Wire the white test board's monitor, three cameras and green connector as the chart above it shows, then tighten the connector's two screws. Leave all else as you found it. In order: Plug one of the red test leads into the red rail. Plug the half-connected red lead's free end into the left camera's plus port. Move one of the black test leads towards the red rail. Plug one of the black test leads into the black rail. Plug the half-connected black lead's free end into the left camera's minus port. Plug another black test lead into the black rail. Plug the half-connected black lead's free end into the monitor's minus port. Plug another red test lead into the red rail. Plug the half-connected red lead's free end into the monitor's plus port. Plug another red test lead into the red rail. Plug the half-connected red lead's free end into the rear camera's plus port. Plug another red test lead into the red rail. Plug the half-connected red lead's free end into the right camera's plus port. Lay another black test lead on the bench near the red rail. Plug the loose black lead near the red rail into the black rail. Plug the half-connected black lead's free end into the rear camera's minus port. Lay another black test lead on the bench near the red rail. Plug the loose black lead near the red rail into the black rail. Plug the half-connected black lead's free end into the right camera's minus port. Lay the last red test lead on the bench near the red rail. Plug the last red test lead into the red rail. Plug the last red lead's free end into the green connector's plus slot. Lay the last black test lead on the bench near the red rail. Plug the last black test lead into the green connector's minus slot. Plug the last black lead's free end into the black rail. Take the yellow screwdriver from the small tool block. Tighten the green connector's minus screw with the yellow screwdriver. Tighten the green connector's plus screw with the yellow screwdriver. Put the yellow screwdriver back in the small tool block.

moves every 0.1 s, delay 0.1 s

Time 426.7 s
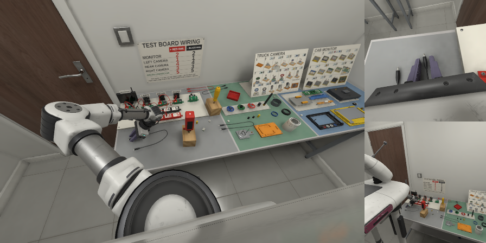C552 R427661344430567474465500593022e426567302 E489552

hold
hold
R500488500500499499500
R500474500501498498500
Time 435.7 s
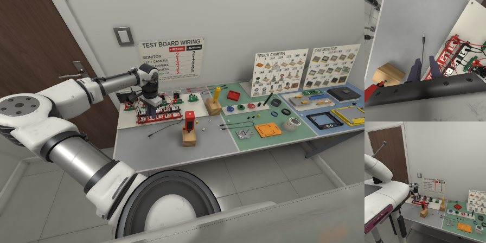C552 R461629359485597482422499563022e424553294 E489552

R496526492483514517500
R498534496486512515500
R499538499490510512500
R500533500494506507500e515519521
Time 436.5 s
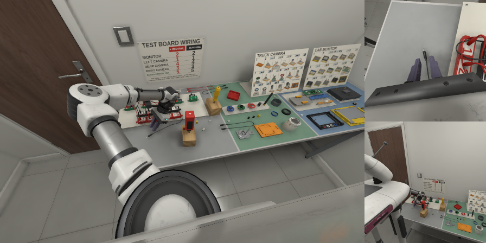C552 R459651354450579463440500580022e438562314 E489552

hold
R500500500
R496505496
R489512490500498500500
R487518488
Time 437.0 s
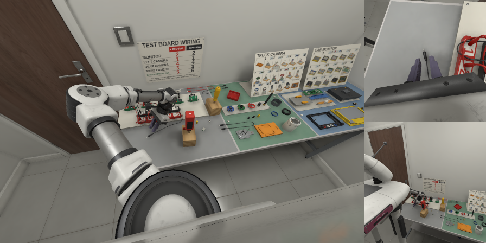C552 R458653353451579463440500580022e437563314 E489552

R489521491500499500500
R494518495500499500500
R498511498
R500506500e502499502
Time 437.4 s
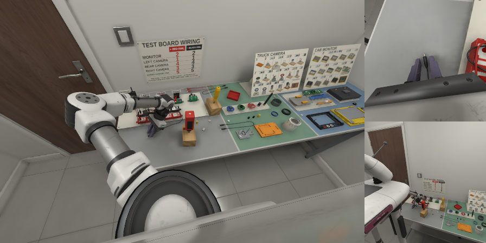C552 R454661350452579462438500579022e434567312 E489552

R500504500e502499502
R500502500
hold
hold
R500502500500500500478
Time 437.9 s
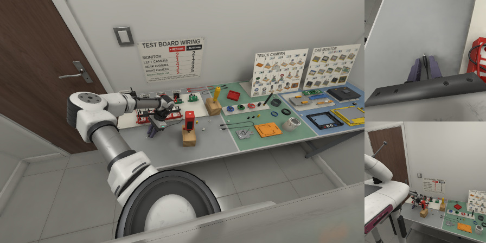C552 R454662350451579462438500579022e435568312 E489552

R500501500
hold
hold
hold
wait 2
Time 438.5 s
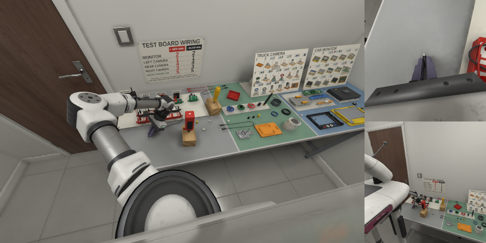C552 R454662350451579462438500579008e435568312 E489552

hold
R500488500501499499500
R500475500502498498500
R500462500505492494500
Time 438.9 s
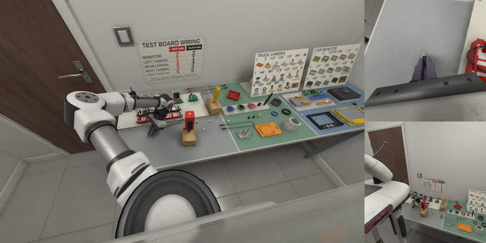C552 R454658350453580463438499578008e434566311 E489552

R501455502508486490500e483472472
R502458509512482488500e483475470
R505467516515480487500
R507477525516480488500
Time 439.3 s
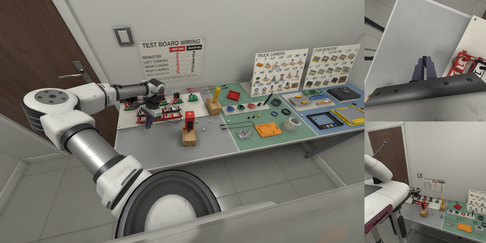C552 R455641353473591468422499563008e428556301 E489552

R508484532517480489500
R509488535518479490500e493503490
R509489535519479492500e494501490
R509490535520480494500e494501490
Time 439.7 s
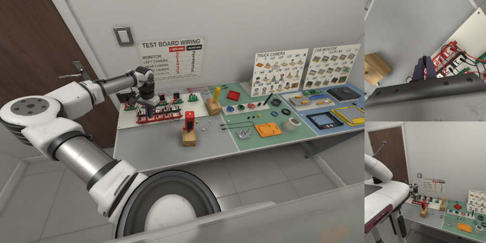C552 R458633366495599488407500536008e424556294 E489552

R510490536521480495500e496500493
R510492537521480496500e498499496
R509494536521480498500
R510497536521480500500
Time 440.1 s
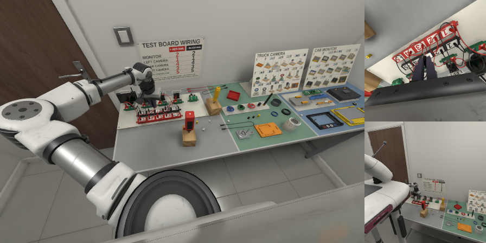C552 R462629382501598518400500505008e422556292 E489552

R510499536521480502500
R510502537521480503500e511497517
R510503537521479505500
R510503537520480507500
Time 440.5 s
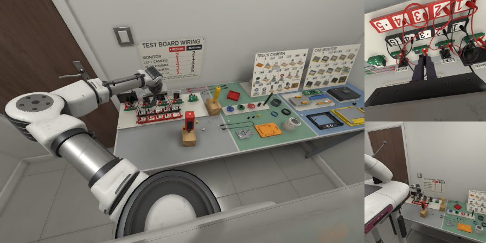C552 R466629398488588545403500474008e425555296 E489552

R510504536520480509500
R509508534519479510500e530516539
R508513529518480511500e535519540
R505524517514485510500e529525532
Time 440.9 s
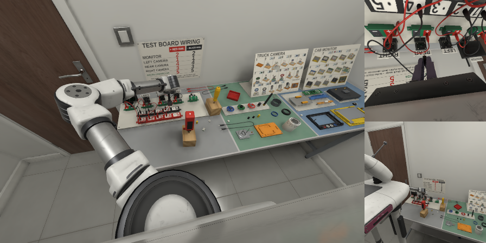C552 R470632413461570560416500445008e435560311 E489552

R502534506510489508500e521528522
R500533500
R500525499
R500514499
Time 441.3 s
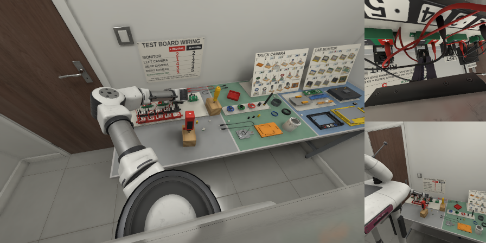C552 R470644416447558561425500434008e445571321 E489552

hold
hold
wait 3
R500499501
hold
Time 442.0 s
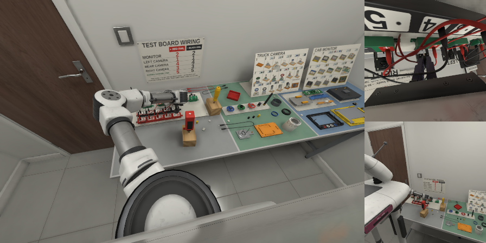C552 R470647416447559561424500434008e445573322 E489552

hold
hold
R502504499
R503507499
R502507499
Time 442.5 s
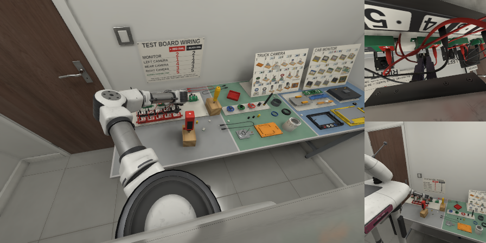C552 R471647416447559561424500434008e445573322 E489552

R500506500
R500505500
R501505500
hold
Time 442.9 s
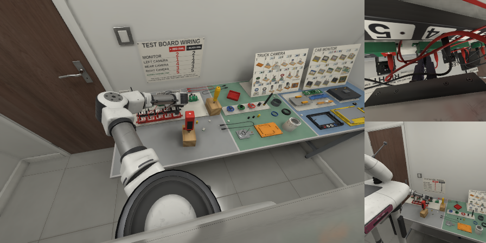C552 R471649416447558561425500434008e446575322 E489552

R500503500500500500500
hold
hold
R500503500e501499501
